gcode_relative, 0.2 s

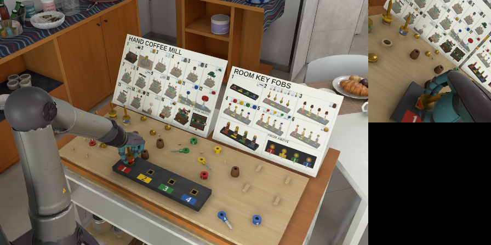R 445 202 886, -2 1 -100, 98 20 -1, 27, tips 15 22 124, 24 65 125, 7 63 125, -10 43 55, -22 42 51. Base. Camera -104 -610 1783, 56 55 -61, 69 -72 -1

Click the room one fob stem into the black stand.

G91 G1 X0.0 Y-0.3 Z-2.2 A0.1 B0.2 C0.4 S11.6
